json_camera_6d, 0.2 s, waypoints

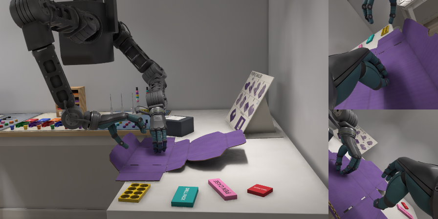R -106 98 1294, 63 74 22, 72 -67 18, 63, tips 15 8 124, 21 86 125, 4 86 125, -12 86 122. L -30 156 1469, 6 100 0, -9 1 100, 8, tips 16 -36 124, 21 -59 126, 4 -60 125, -12 -60 122. Base. Camera 422, -5 -98 -17
{"right": {"position": [-0.106, 0.098, 1.294], "rotation": [-0.282, -0.040, 0.958, 0.720, -0.669, 0.184], "gripper": 0.063, "thumb": [0.015, 0.008, 0.124], "index": [0.021, 0.086, 0.125], "middle": [0.004, 0.086, 0.125], "ring": [-0.012, 0.086, 0.122]}, "left": {"position": [-0.030, 0.156, 1.469], "rotation": [-0.994, 0.063, -0.089, -0.089, 0.006, 0.996], "gripper": 0.008, "thumb": [0.016, -0.036, 0.124], "index": [0.021, -0.059, 0.126], "middle": [0.004, -0.060, 0.125], "ring": [-0.012, -0.060, 0.122]}, "base": [0.000, 0.000, 0.000]}

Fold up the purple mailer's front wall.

{"right": {"position": [-0.065, 0.109, 1.278], "rotation": [-0.410, 0.048, 0.911, 0.643, -0.693, 0.326], "gripper": 0.063, "thumb": [0.015, 0.008, 0.124], "index": [0.021, 0.085, 0.125], "middle": [0.004, 0.086, 0.125], "ring": [-0.012, 0.087, 0.122]}, "left": {"position": [-0.032, 0.170, 1.473], "rotation": [-0.994, 0.062, -0.092, -0.092, 0.004, 0.996], "gripper": 0.016, "thumb": [0.020, -0.028, 0.126], "index": [0.021, -0.059, 0.126], "middle": [0.004, -0.059, 0.126], "ring": [-0.013, -0.060, 0.122]}, "base": [0.000, 0.000, 0.000]}
